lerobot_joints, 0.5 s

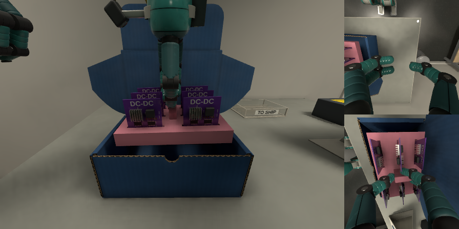R joints 104 37 -74 103 88 -89 88, 434 2 1012, 19 -1 -98, 98 1 19, 20, tips 0 -22 145, 12 5 146, -12 25 146. L joints 98 82 -70 117 108 -93 -31, 391 254 1066, 0 0 -100, 0 100 0, 29, tips 0 24 129, 12 -23 131, -12 -22 130. Torso joints 477. Base. Head 0 22. Camera 201 0 1068, 93 0 -37, 0 -100 0
{"right_j1.pos": 103.6, "right_j2.pos": 37.3, "right_j3.pos": -74.3, "right_j4.pos": 103.2, "right_j5.pos": 88.0, "right_j6.pos": -89.0, "right_j7.pos": 87.6, "right_grip.pos": 16, "right_thumb_x.pos": 0.0, "right_thumb_y.pos": -21.8, "right_thumb_z.pos": 144.7, "right_index_x.pos": 11.5, "right_index_y.pos": 4.8, "right_index_z.pos": 146.4, "right_middle_x.pos": -11.5, "right_middle_y.pos": 24.9, "right_middle_z.pos": 146.2, "left_j1.pos": 98.0, "left_j2.pos": 81.6, "left_j3.pos": -69.8, "left_j4.pos": 117.2, "left_j5.pos": 108.0, "left_j6.pos": -92.7, "left_j7.pos": -31.3, "left_grip.pos": 23, "left_thumb_x.pos": 0.0, "left_thumb_y.pos": 23.6, "left_thumb_z.pos": 129.1, "left_index_x.pos": 11.5, "left_index_y.pos": -22.5, "left_index_z.pos": 130.5, "left_middle_x.pos": -11.5, "left_middle_y.pos": -21.9, "left_middle_z.pos": 130.3, "t1.pos": 477.2, "forward.pos": 0.0, "left.pos": 0.0, "turn_left.pos": 0.0, "pan.pos": 0.0, "tilt.pos": 21.9}

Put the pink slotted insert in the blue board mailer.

{"right_j1.pos": 98.1, "right_j2.pos": 35.1, "right_j3.pos": -79.7, "right_j4.pos": 102.9, "right_j5.pos": 80.9, "right_j6.pos": -83.4, "right_j7.pos": 88.8, "right_grip.pos": 4, "right_thumb_x.pos": 0.0, "right_thumb_y.pos": 0.8, "right_thumb_z.pos": 134.8, "right_index_x.pos": 11.5, "right_index_y.pos": -1.4, "right_index_z.pos": 144.2, "right_middle_x.pos": -11.5, "right_middle_y.pos": 2.0, "right_middle_z.pos": 137.3, "left_j1.pos": 98.0, "left_j2.pos": 81.7, "left_j3.pos": -69.7, "left_j4.pos": 117.3, "left_j5.pos": 108.0, "left_j6.pos": -92.7, "left_j7.pos": -31.2, "left_grip.pos": 23, "left_thumb_x.pos": 0.0, "left_thumb_y.pos": 23.1, "left_thumb_z.pos": 128.7, "left_index_x.pos": 11.5, "left_index_y.pos": -22.2, "left_index_z.pos": 130.5, "left_middle_x.pos": -11.5, "left_middle_y.pos": -22.2, "left_middle_z.pos": 130.4, "t1.pos": 477.1, "forward.pos": 0.0, "left.pos": 0.0, "turn_left.pos": 0.0, "pan.pos": 0.0, "tilt.pos": 21.9}
